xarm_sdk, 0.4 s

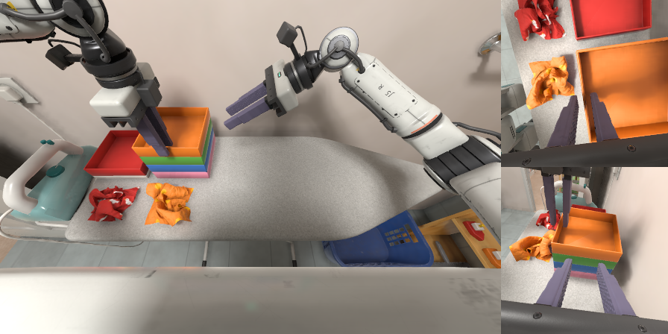R 498 50 1063, 0 82 -57, 100 0 0, 44. L 420 213 1034, 0 0 -100, 100 0 0, 22. Base. Head 0 55. Camera 142 0 1343, 57 0 -82, 0 -100 0
right.set_servo_cartesian([498.3, 50.3, 1062.6, 179.5, -54.9, 90.3])
right.set_gripper_position(292)
left.set_servo_cartesian([420.5, 212.6, 1034.4, 179.8, 0.2, 90.2])
left.set_gripper_position(147)
base.move(0.0, 0.0, 0.0)
head.move(0.0, 54.9)

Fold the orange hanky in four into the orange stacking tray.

right.set_servo_cartesian([498.3, 50.4, 1062.6, 179.5, -54.9, 90.2])
left.set_servo_cartesian([420.2, 213.5, 1050.5, 179.9, 0.2, 90.2])
base.move(0.2, 0.0, 0.0)
